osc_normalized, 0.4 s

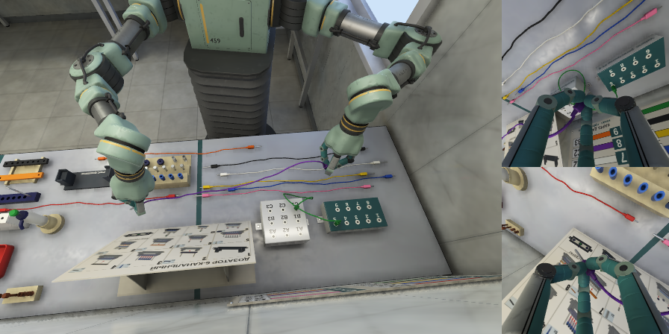R 675 -166 189, 23 -26 -94, -11 95 -29, 3, tips 0 -6 140, 12 3 143, -10 3 142. L 505 358 191, 24 -7 -97, -12 99 -10, 3, tips 0 6 140, 11 -2 143, -11 -4 143. Base. Camera 824 165 777, -45 -6 -89, -11 99 0

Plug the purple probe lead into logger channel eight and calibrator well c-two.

[-0.104, 0.648, 0.195, 0.422, -0.006, -0.226, 0.96, 0.000, -0.005, 0.006, -0.006, 0.002, 0.001, 0.007, 0.003, -0.003, 0.302, 0.470, -0.254, -0.626, -0.056, 0.309, 0.95, 0.000, 0.008, 0.007, -0.004, -0.004, -0.006, 0.000, 0.000, 0.000, 0.000, 0.000, 0.000]
